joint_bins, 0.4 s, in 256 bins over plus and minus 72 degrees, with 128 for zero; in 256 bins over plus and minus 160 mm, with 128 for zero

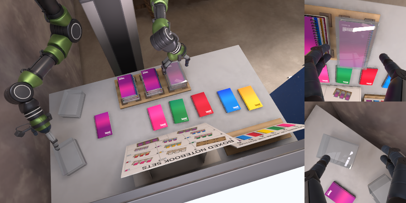R joints 32 -10 111 34 -67 95, 469 -413 154, 29 -32 -90, -77 -64 -2, 111, tips 0 -65 145, 12 63 147, -12 63 146. L joints -14 -30 124 -40 -101 -80, 267 246 117, 2 0 -100, 0 100 0, 107, tips 0 62 145, 12 -62 147, -12 -62 147. Torso joints 760. Base. Camera 755 26 881, -40 6 -91, 27 96 -6

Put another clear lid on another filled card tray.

126 134 123 122 96 81 225 128 128 128 128 128 128 128 128 128 140 134 142 127 127 126 216 128 128 128 128 128 128 128 128 128 128 128 128 128
